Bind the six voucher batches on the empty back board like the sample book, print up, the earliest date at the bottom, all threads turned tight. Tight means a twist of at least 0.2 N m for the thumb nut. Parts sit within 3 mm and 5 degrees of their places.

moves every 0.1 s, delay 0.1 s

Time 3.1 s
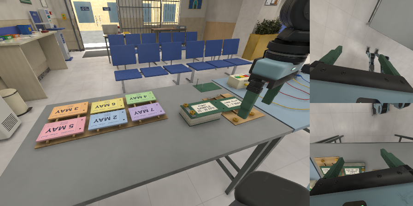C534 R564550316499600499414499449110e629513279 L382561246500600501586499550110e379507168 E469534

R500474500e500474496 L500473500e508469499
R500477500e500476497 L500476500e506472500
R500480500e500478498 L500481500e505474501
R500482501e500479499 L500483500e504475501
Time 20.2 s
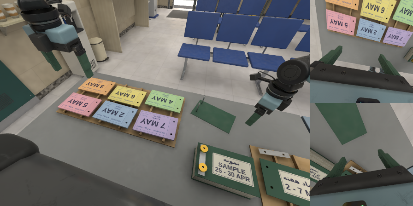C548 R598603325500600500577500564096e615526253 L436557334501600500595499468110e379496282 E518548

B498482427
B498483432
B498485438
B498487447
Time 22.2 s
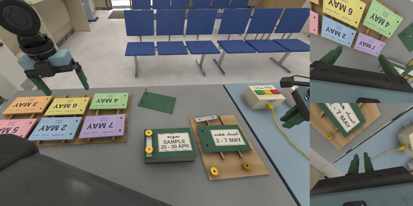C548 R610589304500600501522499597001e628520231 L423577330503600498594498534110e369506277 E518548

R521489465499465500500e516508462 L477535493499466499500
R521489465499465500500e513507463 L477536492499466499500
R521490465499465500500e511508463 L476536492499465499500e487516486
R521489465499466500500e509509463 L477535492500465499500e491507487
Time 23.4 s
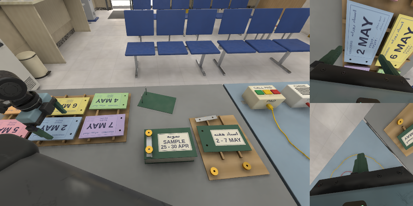C548 R631578268500600500414500551000e636532192 L398612323509600504499496600110e361513267 E518548

L500500500
R500500501500500500500
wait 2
R500499500500499500500
R499499502501498500500
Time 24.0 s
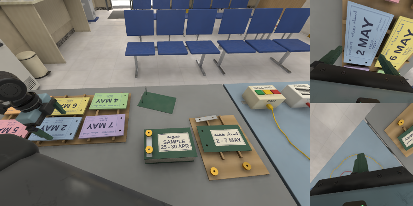C548 R631578268500600500414500550000e636532192 L398613323509600504498496600110e361513267 E518548

R498498504503497500500
R496497506505494500500
R495495508506492499500
R494493510507490498500
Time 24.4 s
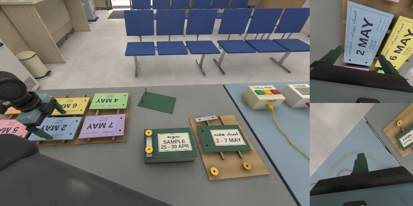C548 R631577269500600504411498546000e636532191 L398613323509600504498496600110e361513267 E518548

R492492512509489498500
R491491514511487498500
R489488516512484497500
R487485517514482496500
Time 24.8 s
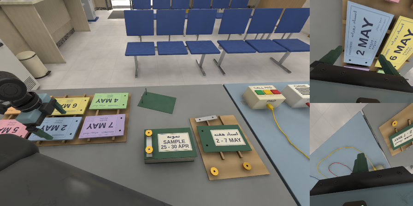C548 R627573275501598519404496527000e636532189 L398613323509600504498496600110e361513267 E518548

R486482519516481494500
R485479521518480492500
R486477523520481490500
R489477524521485490500
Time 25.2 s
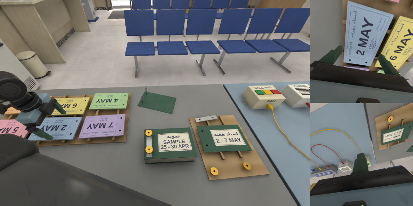C548 R621565284502590544400504498000e636533187 L398613323509600504498496600110e361513267 E518548

R496477524521492490500
R505480524520499492500e498502493
R512485522519505496500e498501494
R516489519517509498500e499501495
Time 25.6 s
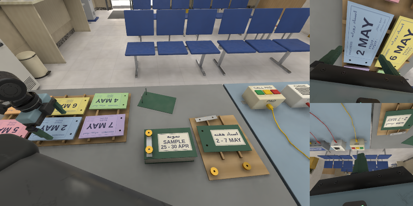C548 R620557293508575566402518491000e636534185 L398613323509600504498496600110e361513267 E518548

R516490517516509499500e499502496
R514489516517508500500e498502496
R512488515517506501500e499503496
R508488514517504501500e499503496
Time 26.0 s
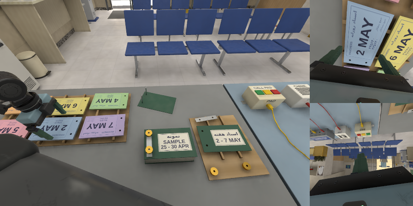C548 R627551302519553583402519510000e635534183 L398613323509600504498496600110e361513267 E518548

R504489513517502501500e499503496
R500488511517499501500e499505496
R496489510516497501500e499506496
R493491508515495501500e499506496
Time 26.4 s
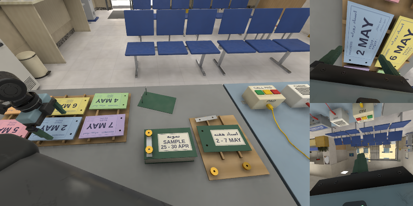C548 R628546307519531593402514516000e635536182 L398613323509600504498496600110e361514267 E518548

R492492506515493499500e500510497
R492493505514491495500e500515496
R493497504513490490500e500521496
R492497504512490485500e499528499 Le501500500
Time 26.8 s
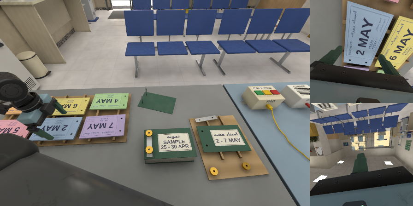C548 R624543310509510599401515508000e635542180 L398613323509600504498496600110e361514267 E518548

R489498505512490482500e499532503
R482501509513488477500e499538507
R474509512513487474500e498542514
R470509512511488476500
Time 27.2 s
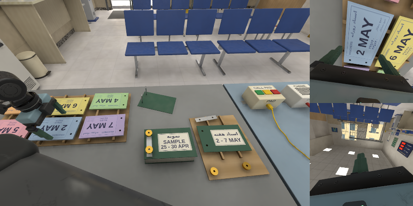C548 R619542313494492599409542498000e635555183 L398613323509600504498496600110e361513267 E518548

R466511512510489476500
R459513513510488476500
R454515514509487475500
R450516514508486474500e494521528
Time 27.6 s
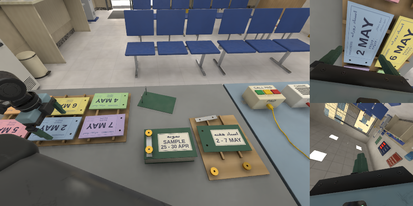C548 R603546318472482594431572493000e633568192 L398612323509600504498496600110e361513267 E518548

R447518514508486473500e493520531
R441522514509485472500
R441523513509486472500
R443522511509486472500e493507535
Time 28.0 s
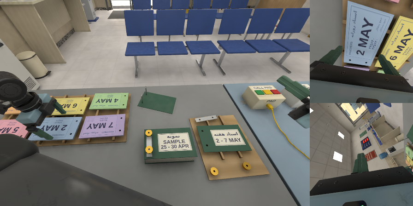C548 R579554324447486584466594494000e629576207 L398613323509600504498496600110e361513267 E518548

R444523509509486471500e491506536
R447524508508487471500e490504535
R449524508509487471500e490500535
R453524507509487472500e490497535
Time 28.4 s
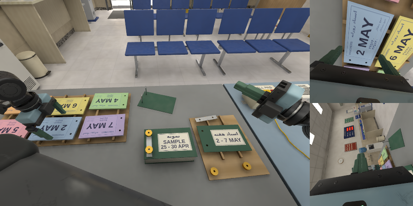C548 R555564328429503571509599505000e625578222 L398613323509600504498496600110e361513267 E518548

R457524506509488472500e489495533
R462524505509489472500
R467522505509489473500
R471522506510490473500
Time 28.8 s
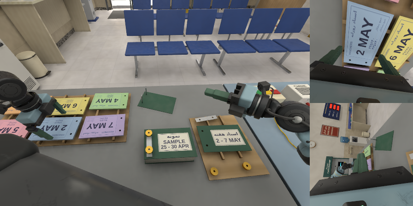C548 R539574331423522561542588521000e622577233 L398613323509600504498496600110e361513267 E518548

R476520507510491474500
R480518507509492475500e489487525
R484515507509493476500e490485524
R487513507509494478500e490486521
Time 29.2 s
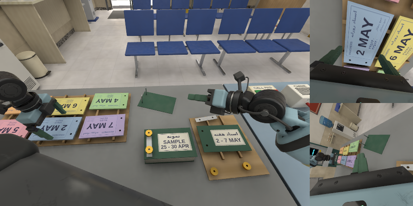C548 R527583334430545555570558542000e615571247 L398613323509600504498496600110e361513267 E518548

R490511507508494480500e490488518
R492508508508495481500e490488517
R494508508508496483500e491489515
R496506508507496485500
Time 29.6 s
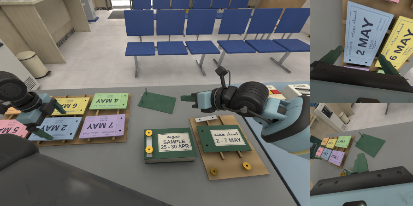C548 R522588337441557556579529554000e611566254 L398613323509600504498496600110e361513267 E518548

R497504507506497486500
R498503506505497488500
R498501505504498490500
R499501504504499493500
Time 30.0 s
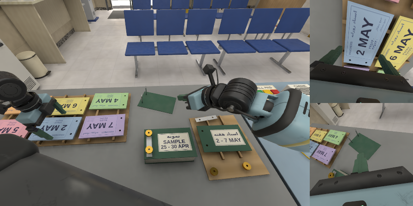C548 R521590340449563559580508560000e608563259 L398613323509600504498496600110e361513267 E518548

R499501503503499495500
R500501502502499496500e499494503
hold
hold
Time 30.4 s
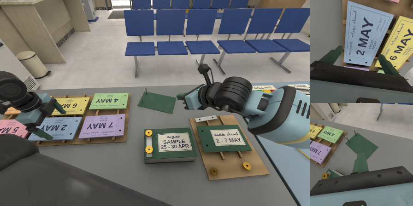C548 R521590341453564561579500561000e607561260 L398613323509600504498496600110e361513267 E518548

hold
L500503501498500500500
L499506501497500500500
L499509501495500500500
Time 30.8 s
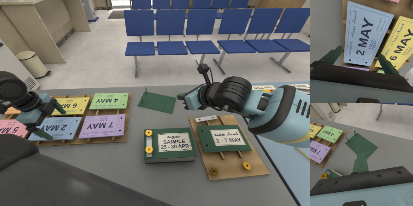C548 R521590341453564561579500561000e607561260 L398613323509600502498498600110e360515268 E518548

L499510502495500500500
L500510500496500500500
L500507499
L500506498
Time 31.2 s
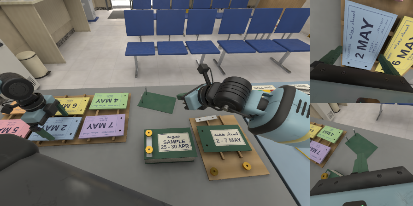C548 R521590341453564561579500561000e607561260 L398618323509600496498504600110e359521270 E518548

L500505498501500500500
L500504498502500500500
R500500500 L500505498503500500500
hold
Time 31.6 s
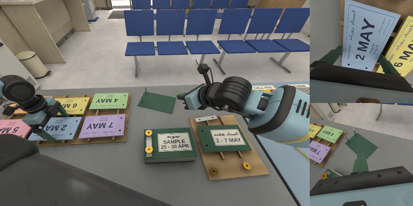C548 R521590341453564561579500561000e607561260 L398619323509600498498503600110e359521270 E518548

L500504499501500500500
hold
L500502500500500500490
hold
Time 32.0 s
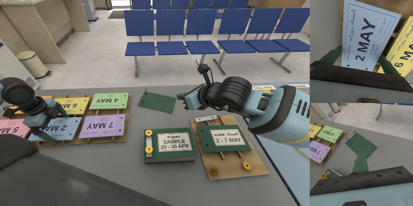C548 R521590341453564561579500561000e607561260 L398620322508600500498500600110e360520270 E518548

hold
hold
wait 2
L500497500
L501491500500501500500
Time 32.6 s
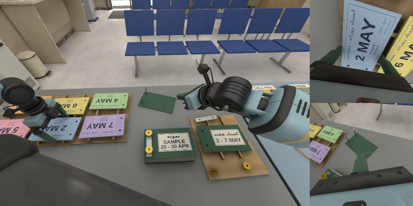C548 R521590341453564561579500561000e607561260 L398619322509600500498501600109e360520269 E518548

L503481502501507500500
L507473503500514500500
L515470506500522500500
L521474508499527500500
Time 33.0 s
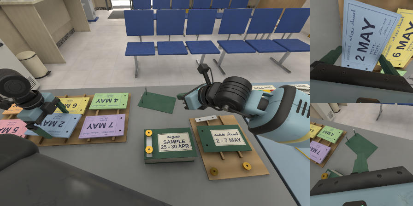C548 R521590341453564561579500561000e607561260 L401609324508600499518500598109e360516268 E518548

L518485508499523500500e497518507
L513494506500515500500e495522504
L511498504500510500500e495527504
L511499504500509500500e495533504
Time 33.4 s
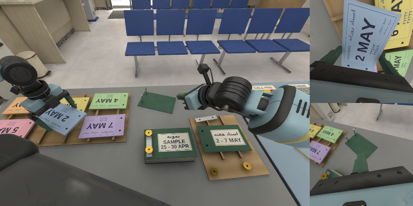C548 R521590341453564561579500561000e607561260 L408605326507600496543500590109e359525271 E518548

L510500504500509500500e494542502
L507499503500508500500e496551501
L509499504500509500500e501559503
L517500507500515500500e511563513
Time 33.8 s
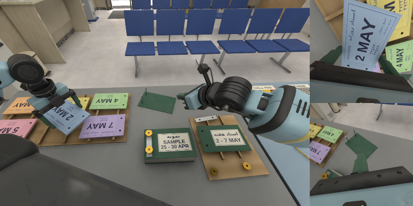C548 R521590341453564561579500561000e608561260 L412605328507600495555500583109e358547272 E518548

L526500510500521500500
L530500512500525500500
L535500514500529500500e529529533
L539500515500533500500e530512536
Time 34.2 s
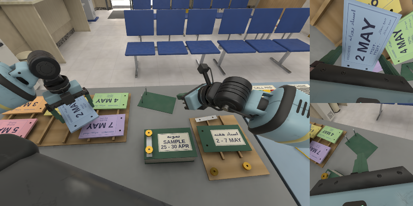C548 R521590341453564561579500561000e607561260 L424605333505600493582500558109e368567283 E518548

L540499516500534500500e530503536
L540499516500534500500e529497534
L540500516500534500500e528492532
L540499516501535499500e530488531
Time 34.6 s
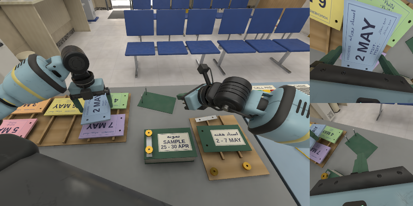C548 R521590341453564561579500561000e607561260 L442605339500600491600501509109e382566298 E518548

L540499516501534499500e531487528
L540499516500534499500e534490526
L540500516500535500500e536489525
L540500516500535500500e537492522
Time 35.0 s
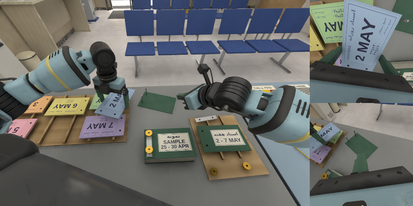C548 R521591341453564561579500561000e607561260 L459605346496600492591500458109e396562310 E518548

L540499516501534499500e538495519
L540499515500534499500
L540500516500535500500
L540500516501535500500
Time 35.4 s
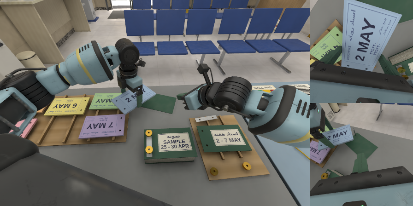C548 R521590341453564561579500561000e607561260 L476604353493600495558500418109e414560317 E518548

L540500515501534499500
L540499515500535499500
L539499516500535500500
L539500516500534500500
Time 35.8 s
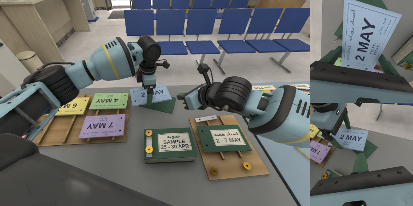C548 R521590341453564561579500561000e607561260 L494604360492600499509500400109e432557320 E518548

L535501514501530499500
L528502511501525499500
L517502507500516499500
L508502503500508499500
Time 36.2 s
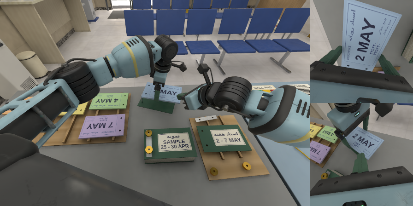C548 R521590341453564561579500561000e607561260 L506605364493600502473500404109e446555320 E518548

L502501501500503500500
hold
hold
hold
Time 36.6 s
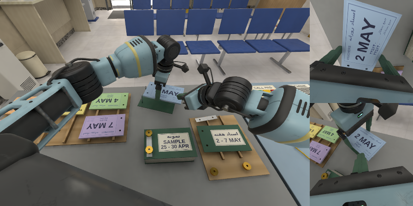C548 R521590341453564561579500561000e607561260 L506605365493600503470500405109e447555320 E518548

L498500501
L494501502
L489501503e489499501
L486501504e486498501
L486501504
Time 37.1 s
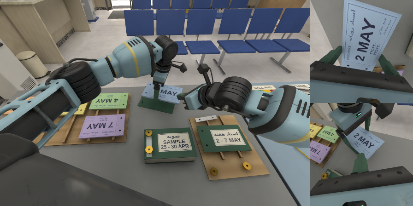C548 R521590341453564561579500561000e607561260 L503606366493600503470500405109e443555320 E518548

L488502503
L492503502
L496503501
L499503501
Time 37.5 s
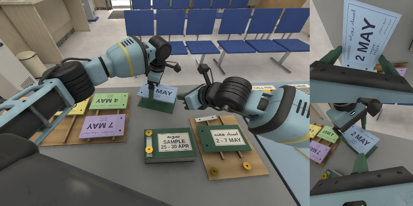C548 R521590341453564561579500561000e607561260 L499607367493600502470500404109e440555320 E518548

L499504501
L500504500
hold
hold
